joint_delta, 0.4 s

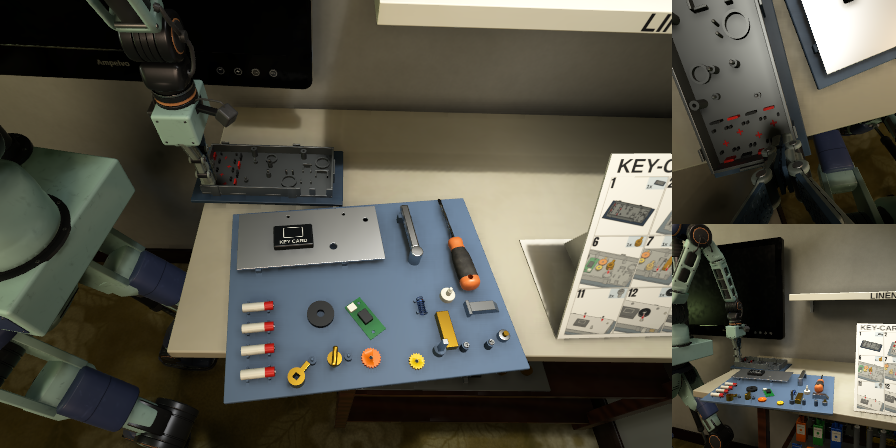R joints -10 23 51 144 -43 26 90, 192 249 47, 2 3 -100, 15 -99 -2, 0. Torso joints 308. Base. Camera 506 -229 613, -7 59 -81, 99 16 3

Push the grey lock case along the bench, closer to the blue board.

R506504509503512510490500 B500500500
